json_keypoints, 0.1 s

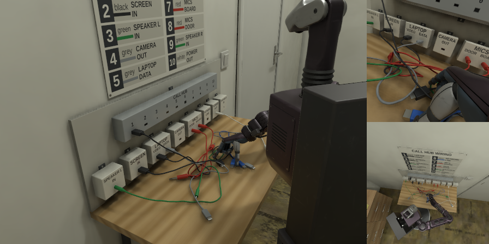R 348 107 878, -25 38 -89, 67 73 12, 54, tips 13 -6 104, 12 84 106, 5 37 62, -8 34 56, -18 33 50. Base. Camera -493 426 1422, 90 -18 -40, -22 -98 -5
{"arm": {"points": [377.9, 61.7, 985.1, 323.2, 80.0, 873.5, 372.9, 134.2, 882.6], "thumb": [12.9, -6.4, 104.4], "index": [12.3, 83.6, 105.5], "middle": [5.5, 36.8, 62.1], "ring": [-8.1, 33.6, 55.7], "little": [-17.5, 32.9, 50.3]}, "base": [0.0, 0.0, 0.000]}

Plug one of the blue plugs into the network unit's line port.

{"arm": {"points": [378.2, 47.0, 984.9, 323.7, 65.4, 873.3, 373.2, 119.5, 882.5], "thumb": [13.4, -6.3, 104.5], "index": [12.3, 85.5, 105.5], "middle": [5.5, 36.3, 61.4], "ring": [-8.2, 33.5, 55.6], "little": [-17.3, 33.0, 50.4]}, "base": [0.0, -0.1, 0.000]}
